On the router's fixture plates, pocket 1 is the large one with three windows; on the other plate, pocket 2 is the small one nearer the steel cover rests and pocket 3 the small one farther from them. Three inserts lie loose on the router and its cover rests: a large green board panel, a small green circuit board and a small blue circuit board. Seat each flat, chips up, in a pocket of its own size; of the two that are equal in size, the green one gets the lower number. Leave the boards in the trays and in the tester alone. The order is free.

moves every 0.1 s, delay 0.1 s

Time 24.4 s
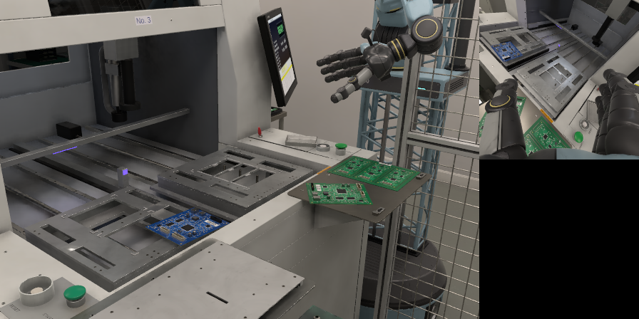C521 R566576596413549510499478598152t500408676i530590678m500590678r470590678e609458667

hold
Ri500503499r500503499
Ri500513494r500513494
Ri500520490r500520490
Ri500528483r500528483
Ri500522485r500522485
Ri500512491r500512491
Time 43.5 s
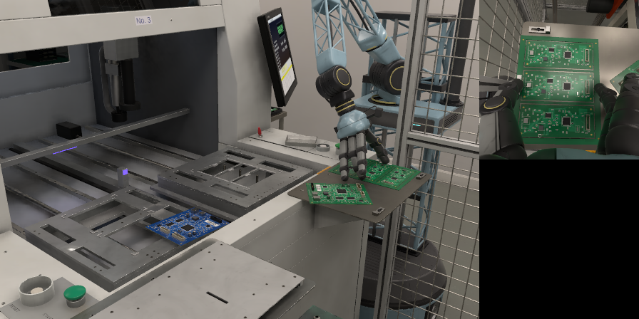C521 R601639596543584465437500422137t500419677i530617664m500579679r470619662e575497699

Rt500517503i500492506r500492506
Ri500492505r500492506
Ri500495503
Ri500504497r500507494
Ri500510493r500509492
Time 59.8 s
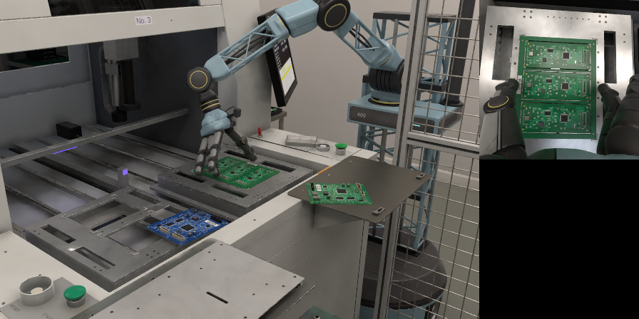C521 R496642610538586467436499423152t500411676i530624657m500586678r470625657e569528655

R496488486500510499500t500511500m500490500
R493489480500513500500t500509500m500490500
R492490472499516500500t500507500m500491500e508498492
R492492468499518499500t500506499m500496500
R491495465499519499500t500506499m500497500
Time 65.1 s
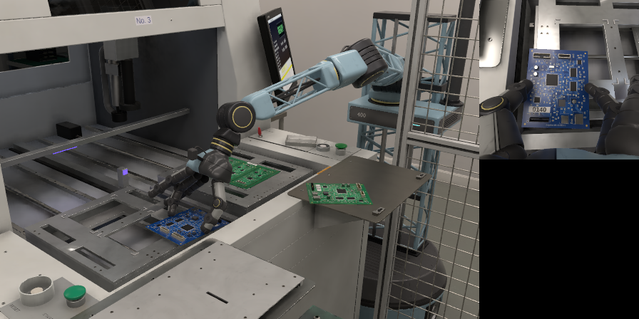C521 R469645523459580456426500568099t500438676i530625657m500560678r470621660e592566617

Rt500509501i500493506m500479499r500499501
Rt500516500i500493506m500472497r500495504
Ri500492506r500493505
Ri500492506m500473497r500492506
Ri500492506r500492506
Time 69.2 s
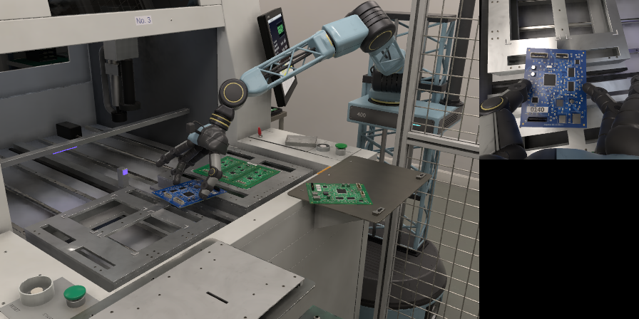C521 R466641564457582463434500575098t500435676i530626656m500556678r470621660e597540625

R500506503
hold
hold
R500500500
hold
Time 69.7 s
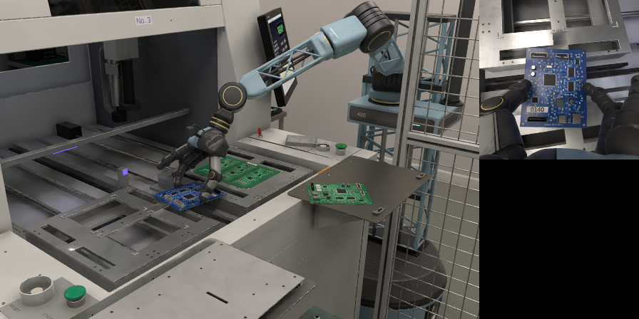C521 R466644566458583464434499575098t500435676i530626656m500556678r470621660e596541625

hold
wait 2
R500501500
R500503500
R500505500
R499505500
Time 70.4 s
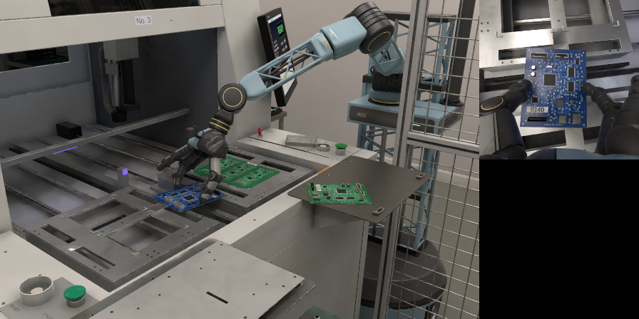C521 R466645566458583464434499575098t500435676i530626656m500556678r470621660e596541625

R499503500
R500499500
hold
hold
hold
hold
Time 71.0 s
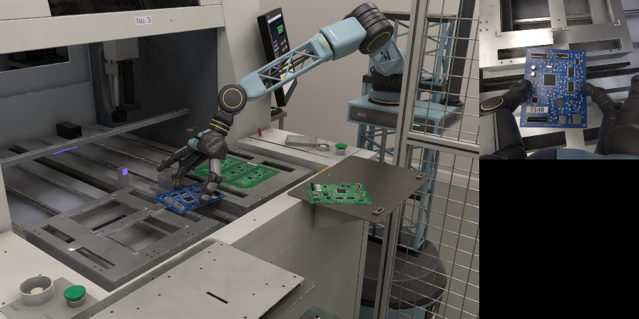C521 R465645566458583464434499575098t500435676i530626656m500556678r470621660e595541625

hold
Rt500510500m500485499r500502498
Rt500501500m500499500r500501500
Rt500499500m500501500
Rr500501499
Rt500498500m500502500r500500501
Rt500498500m500504500r500500501
Rt500496500i500499501m500508500r500501499
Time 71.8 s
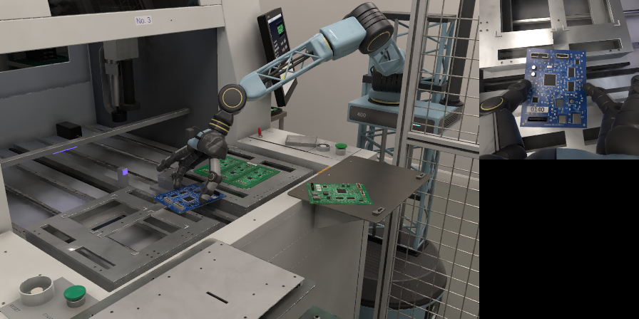C521 R465645566458583464434499575100t500434676i530626656m500557678r470622659e595541625

Rt500494500m500510500r500503498
Rt500496500
Rt500498500r500502498
hold
Rr500502498
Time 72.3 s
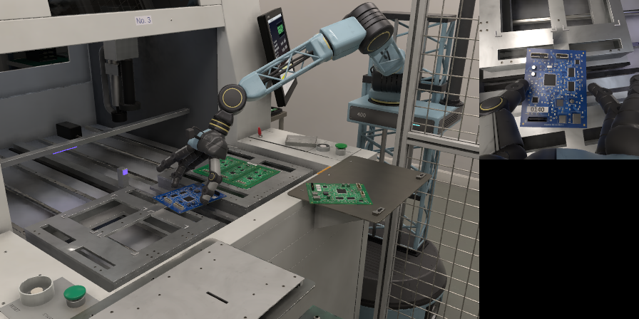C521 R465645566458583464434499575115t500429676i530625657m500567678r470623658e595541625

hold
Rr500504496
hold
R500499500
R500498500
Rr500504496
hold
Rr500503497
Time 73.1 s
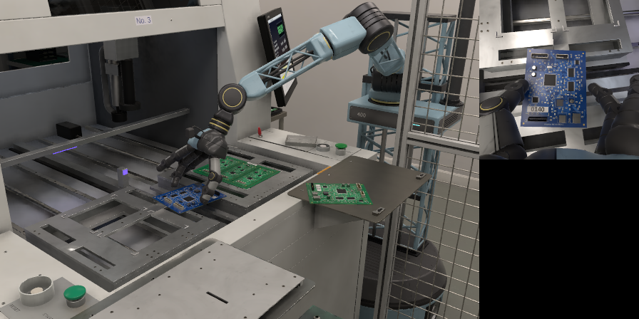C521 R465645566458583464434499575115t500429676i530625657m500568678r470622659e595541625

hold
R500498501
R500494501r500503497
R501490500500499500500
R503488499500496500500
R507489499500492500500r500503497
R512489500499489500500
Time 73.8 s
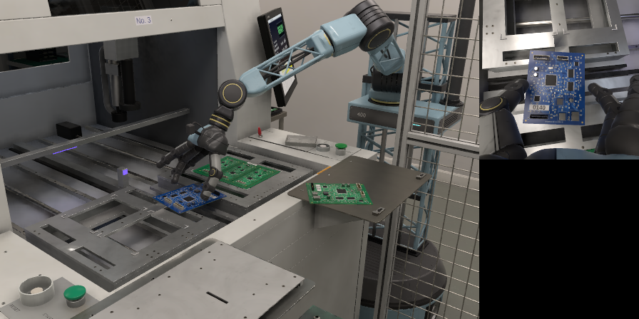C521 R466641566459583463433499574115t500429676i530625657m500568678r470621661e596539626

R518489500499486500500
R523490499499483500500r500503497
R526491498499481500500
R527493498499481500500r500503497e498481516
R529494498499481500500r500503497e498484514
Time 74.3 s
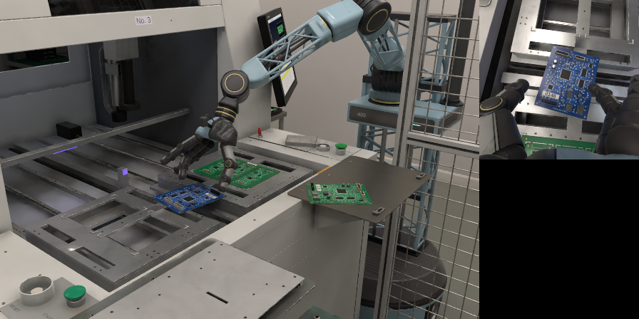C521 R476636565469582452416499554115t500429676i530625657m500568678r470619662e594527635

R529495497499480500500r500503497e497485514
R528495498499480500500r500503497e495487514
R528496498499480499500e495490512
R529497498499480499500r500505496e494493510
R528496497498480499500r500506495e495494509
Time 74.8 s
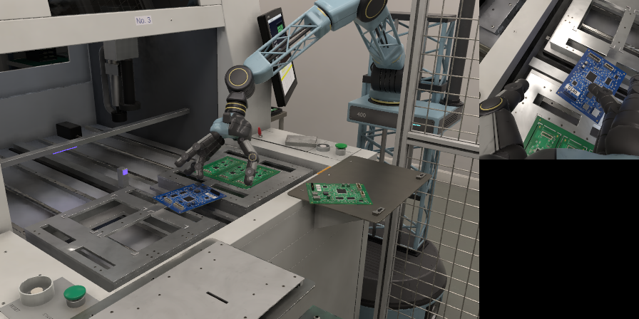C521 R491634563486581443403499522115t500429676i530625657m500568678r470616665e593520641

R528497497498480499500r500505496
R528498497499481499500r500505496
R528497498499481499500r500505496
R528496497499480499500r500505496
R528497497499480499500
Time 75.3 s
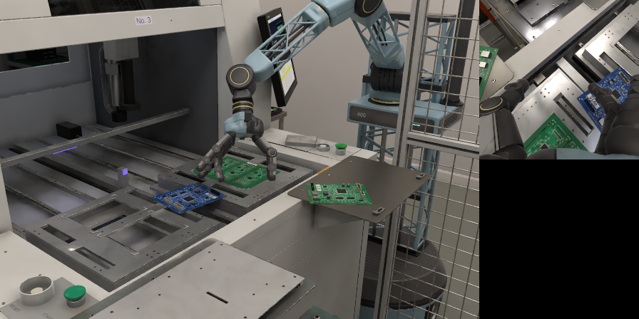C521 R506632562506580440401499488115t500429676i530625657m500568678r470621660e591517645

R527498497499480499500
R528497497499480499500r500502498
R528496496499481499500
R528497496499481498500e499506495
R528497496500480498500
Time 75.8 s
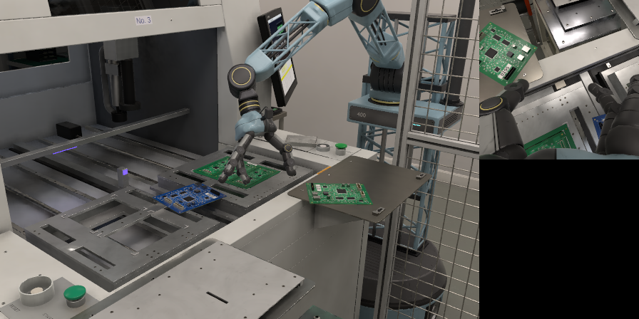C521 R521630560527578444411499455115t500429676i530625657m500568678r470623659e590517646

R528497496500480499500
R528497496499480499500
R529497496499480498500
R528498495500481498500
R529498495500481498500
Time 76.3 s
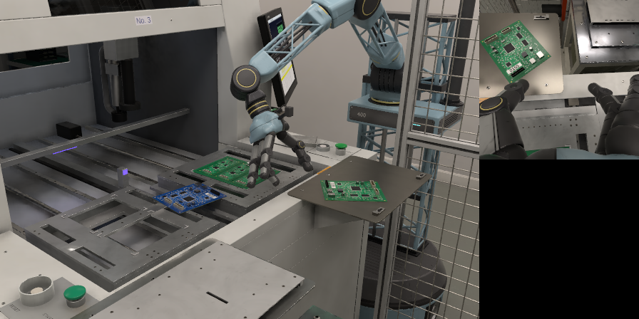C521 R536629558546577456432499427115t500429676i530625657m500568678r470623659e589520644

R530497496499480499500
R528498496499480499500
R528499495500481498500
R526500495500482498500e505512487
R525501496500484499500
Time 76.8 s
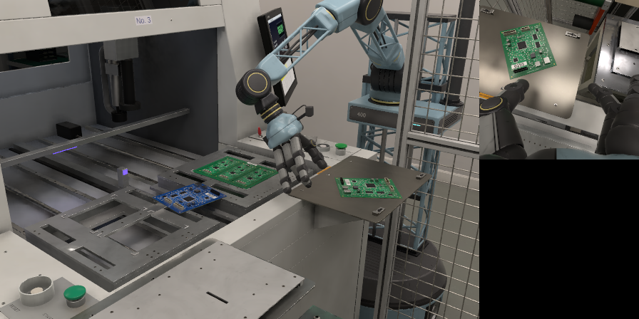C521 R551628556560576474461499408115t500429676i530625657m500568678r470623659e590524640

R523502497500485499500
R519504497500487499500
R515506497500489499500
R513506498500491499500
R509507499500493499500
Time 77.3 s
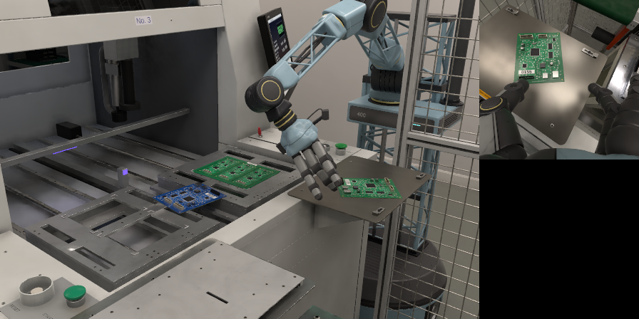C521 R562629555566575490485499401115t500429676i530625657m500568678r470623659e593529634

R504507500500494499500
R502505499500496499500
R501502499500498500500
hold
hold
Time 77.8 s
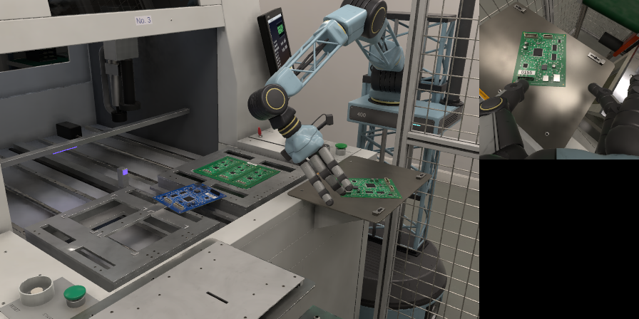C521 R565632554567574496494500400115t500429676i530625657m500568678r470623659e592532632

hold
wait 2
R502499502
R507498504500501500500
R512497506e503487508
R518495507500501500500e502482513
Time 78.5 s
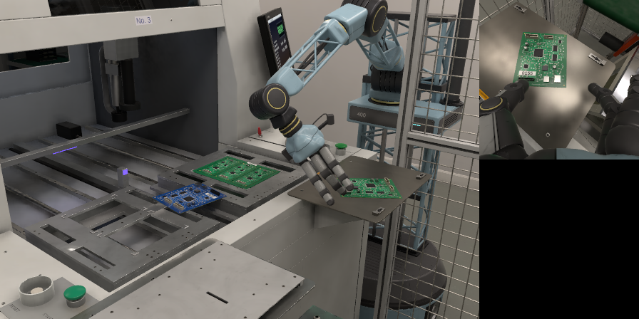C521 R566632555567574495494500400115t500429676i530625657m500568678r470623659e593531633

R521494510500501500500e503477516
R526493511e506474517
R529494512e507475517
R528494512e507477517
R525494512e507479516
